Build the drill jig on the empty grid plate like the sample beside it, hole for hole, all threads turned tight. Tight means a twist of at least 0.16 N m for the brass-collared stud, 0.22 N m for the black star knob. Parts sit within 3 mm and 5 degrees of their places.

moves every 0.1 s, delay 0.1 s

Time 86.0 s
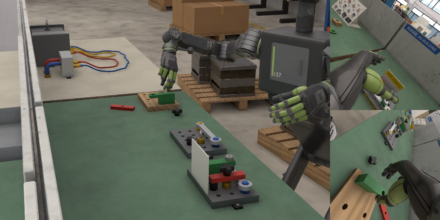C519 R498651769462592489528500404053t515512625i524581626m506581625r490540566l479539559e570629825 L576611583408531524526501597096t515512623i521394624m504394625r487393622l472396602e671658611

R500516499500501500500
R501519500i500494500m500495500e507507499
R501517500t499504500i500494500m500495500e505508498
R501514499t499504500i500493500m500495501
R500512499t500504500i500493500m500495500
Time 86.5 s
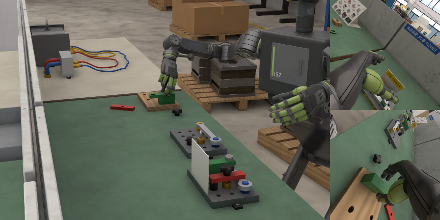C519 R498660769462592490527500404038t515519625i524571626m506573625r490540566l479539559e572632824 L576611583408531524526501597096t515512623i521394624m504394625r487393622l472396602e671658611

R500509499t500505500i500493500m500495500
R501507500t500505500i500493500m500494500
R501503500t500505500i500493500m500495500
Rt500506500i499498500m500495500
Rt500501500i499499499m500494500
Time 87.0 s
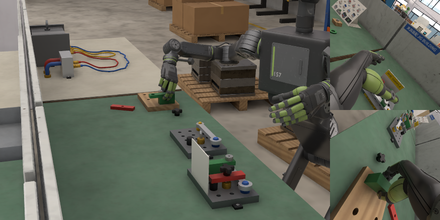C519 R498663769462592490527500404026t515524625i524564627m506565626r490540566l479539559e573632824 L576611583408531524526501597096t515512623i521394624m504394625r487393622l472396602e671658611

hold
Rt501509498i499491498m500497498r500500499
Rt501518495i499488497m500494496r500500497l501501498
Rt502524493i498486496m499491495
R500499500r500500497l501500497
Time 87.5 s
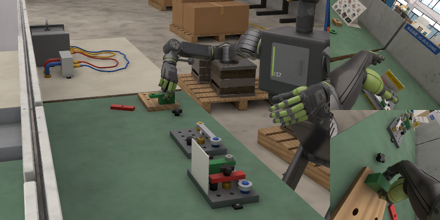C519 R498664769462592490527500404023t515526624i524563626m506564625r490540564l479540558e573632824 L576611583408531524526501597096t515512623i521394624m504394625r487393622l472396602e671658611

R500495500t502522494r500500497l500500497
R500490500r500500497
R500484499r500500497l500500498
R500480498500501500500r500500497l500501498
R500475492499505499500
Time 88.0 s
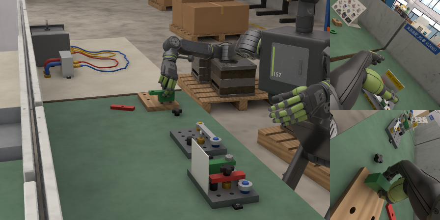C519 R498658769463592490526500403023t515526625i524563626m506564625r490540560l479540554e572631825 L576611583408531524526501597096t515512623i521394624m504394625r487393622l472396602e671658611

R498472483499511497500r500501497l500501498e490495500
R492477472498520495500e485493499
R485485465496528494500e484490500
R480490462493531496500r499501499l500501498e481489498
R476493462491532499500e481489498
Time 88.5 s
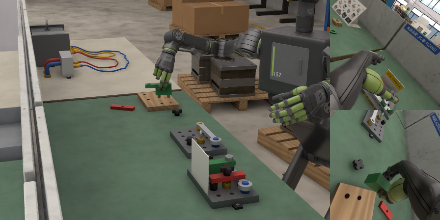C519 R493649755468595498487493401023t515526625i523563626m506564625r490541557l478541552e564626824 L576611583408531524526501597096t515512623i521394624m504394625r487393622l472396602e671658611

R475494463490532501500e480490497
R476495463488531503500r500502499e477489494
R477496464487530504500e475491492
R480497466486529503500e473490491
R484496468486529503500e469488487
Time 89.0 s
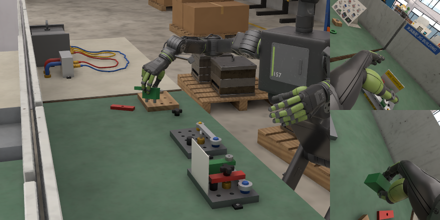C519 R481648738466594496442476423023t515526625i523563626m506564625r490543556l478542551e554621821 L576611583408531524526501597096t515512623i521394624m504394625r487393622l472396602e671658611

R487497469486529502500e464482483
R492497470485529500500e460472478
R496497472485530499500e457460472
R503496473485530498500e455457465
R509497474485530498500e457468458
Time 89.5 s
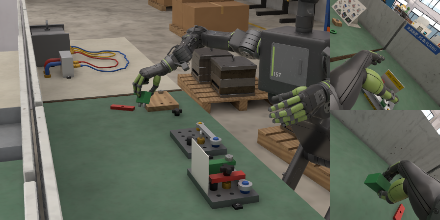C519 R477647720463593490410462477023t514526625i523563626m506564625r490543556l478542551e530603806 L575611583408531524526501597096t515512623i521394624m504394625r487393622l472396602e671658611

R516499475485530496500
R522501475484530495500
R527499477486530493500
R530499480488530491500e475484446
R532500481490530488500e481484445
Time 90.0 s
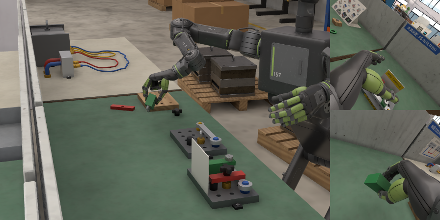C519 R489648707468594485410475536023t514526625i523563626m506564625r490543556l478542551e514594779 L575611583408531524526501597096t515512623i521394624m504394625r487393622l472396602e671658611

R533500481493529486500e486487448
R533501481496528483500e491485451
R532501481499527480500e497478453
R529501480502526478500e502473454
R526502479505525477500e505474455
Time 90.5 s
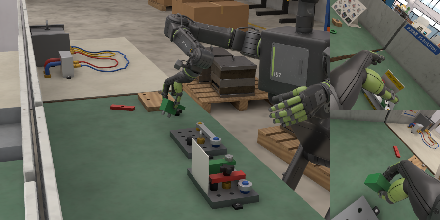C519 R507650697493599492435501576023t514526625i523563626m506564625r490543556l478542551e511584752 L576612583408531524526501597096t515512623i521394624m504394625r487393622l472396602e671658611

R522503476508524477500e508478451
R519505474510522477500e509488448
R515507470511518478500e510501445
R512510466511514480500e511513443
R509511469508509487500e510518453
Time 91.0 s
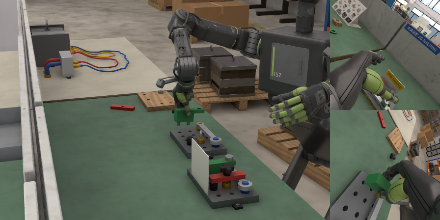C519 R519654683532594509469502595023t514526625i523563626m506564625r490543556l478542551e517581724 L576612583408531524526501597096t515512623i521394624m504394625r487393622l472396602e671658611

R506509477504504494500e508516468
R503504488
R501500497
hold
hold
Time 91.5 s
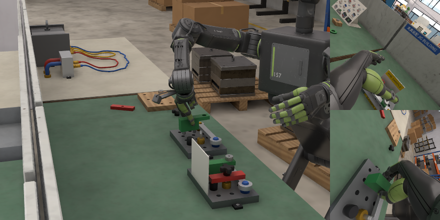C519 R521657676538592511472500596023t514526625i523563626m506564625r490543556l478542551e519586715 L576611583408531524526501597096t515512623i521394624m504394625r487393622l472396602e671658611

R500499501
hold
hold
R500499503
hold
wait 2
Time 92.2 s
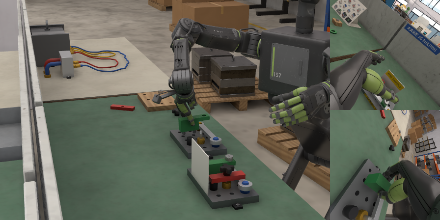C519 R521658676538592511472500596023t514526625i523563626m506564625r490543556l478542551e519586716 L576611583408531524526501597096t515512623i521394624m504394625r487393622l472396602e671658611

R500500503500503500500
R500502505500505500500
R499504505
R499504503
R500504502t501522493i499487496
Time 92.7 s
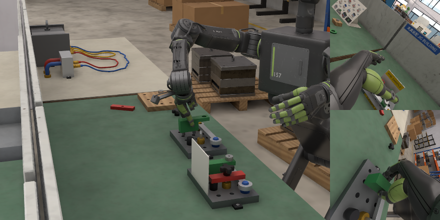C519 R521659677538592509476500597023t514526625i523563626m506564625r490543556l478542551e518587717 L576611583408531524526501597096t515512623i521394624m504394625r487393622l472396602e671658611

R501503501
R500502501
R500500501
hold
hold
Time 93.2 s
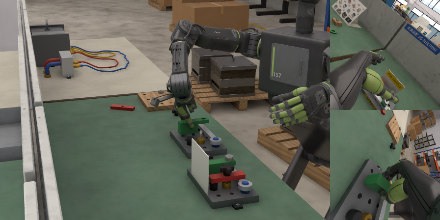C519 R521661677538592509476500597023t513526624i525563626m506564625r490543556l478542551e518588716 L576611583408531524526501597096t515512623i521394624m504394625r487393622l472396602e671658611

hold
Rt503522493
hold
R501497502
hold
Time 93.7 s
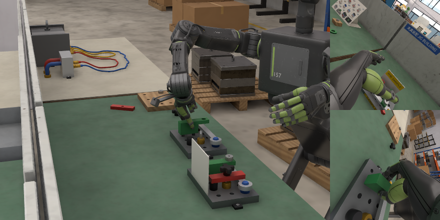C519 R521661677538592509476500597023t514526624i525563626m506564625r490543556l478542551e518587717 L576611583408531524526501597096t515512623i521394624m504394625r487393622l472396602e671658611

R500498502
hold
hold
R500495501
R500492501
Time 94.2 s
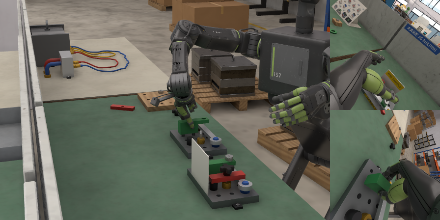C519 R521661677538592509476500597023t514526624i525563626m506564625r490543556l478542551e518587717 L576611583408531524526501597096t515512623i521394624m504394625r487393622l472396602e671658611

R501490501
R501491502t504522494m500491497
R500494501
hold
hold
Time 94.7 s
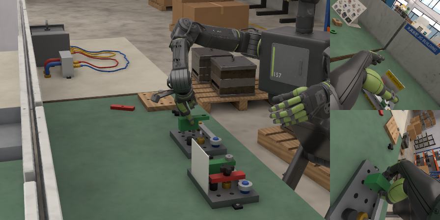C519 R521657677538592509476500597023t515526625i525563626m506564625r490543556l478542551e518586717 L576611583408531524526501597096t515512623i521394624m504394625r487393622l472396602e671658611

hold
R501500501500499502500
R501502500500497503500
R501504500
R501504501500499501500
